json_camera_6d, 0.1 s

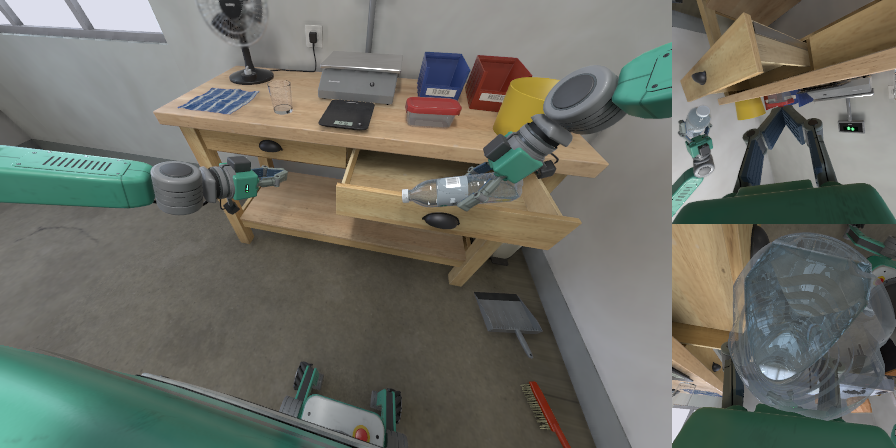R 279 -65 491, -40 52 75, -25 73 -64, 56. L -132 -121 548, 68 -26 68, -69 -55 47, 0. Base. Head 14 49. Camera 690, 0 -66 -75
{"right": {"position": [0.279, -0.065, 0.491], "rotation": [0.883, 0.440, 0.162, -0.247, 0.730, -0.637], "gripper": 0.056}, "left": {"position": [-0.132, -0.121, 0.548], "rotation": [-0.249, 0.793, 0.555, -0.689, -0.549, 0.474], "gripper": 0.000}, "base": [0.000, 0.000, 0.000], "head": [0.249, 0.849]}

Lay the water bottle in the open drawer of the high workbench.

{"right": {"position": [0.280, -0.066, 0.490], "rotation": [0.882, 0.442, 0.165, -0.247, 0.731, -0.636], "gripper": 0.052}, "left": {"position": [-0.132, -0.121, 0.547], "rotation": [-0.248, 0.793, 0.556, -0.689, -0.548, 0.475], "gripper": 0.000}, "base": [0.038, -0.045, 0.006], "head": [0.249, 0.849]}
